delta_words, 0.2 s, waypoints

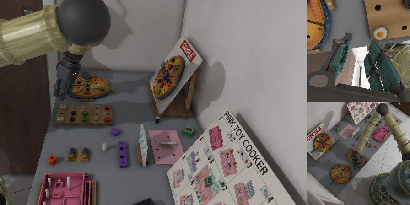R -319 619 1082, -27 95 12, -37 1 -93, 35. Camera 683, 6 50 86, 99 -11 0

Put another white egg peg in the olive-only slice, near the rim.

R left 2 down 7 near 29 tipaway 0
